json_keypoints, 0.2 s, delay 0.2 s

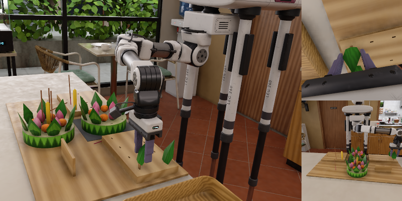R 711 389 82, -1 -1 -100, -2 -100 1, 48. Base. Camera 1108 1036 517, -50 -79 -34, -85 52 6
{"arm": {"points": [712.0, 390.4, 201.6, 711.6, 423.3, 81.3, 710.2, 355.6, 81.9]}, "base": [0.0, 0.0, 0.000]}

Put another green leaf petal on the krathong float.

{"arm": {"points": [699.8, 340.3, 268.1, 702.8, 367.7, 147.8, 693.7, 310.3, 148.5]}, "base": [-0.2, -0.2, 0.000]}
